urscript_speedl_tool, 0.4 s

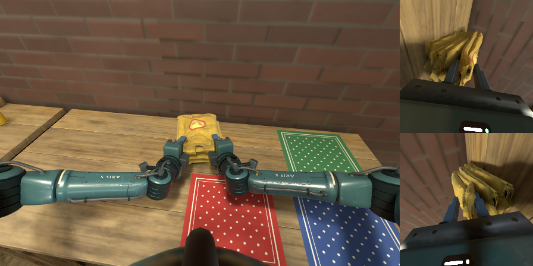R 55 456 457, -20 28 94, 7 96 -27, 34. L -60 454 444, 21 28 94, 5 -96 28, 34. Base. Head 0 42. Camera 1361, 0 67 74, 100 0 0

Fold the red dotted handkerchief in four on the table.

speedl(in_tool([0.027, 0.003, -0.008, 0.00, 0.00, 0.00]), a=5) # right
rq_move(176) # right
speedl(in_tool([0.028, -0.001, -0.010, 0.00, 0.00, 0.00]), a=5) # left
rq_move(177) # left
set_base([0.000, 0.000, 0.000])
set_head([0.00, 0.00])
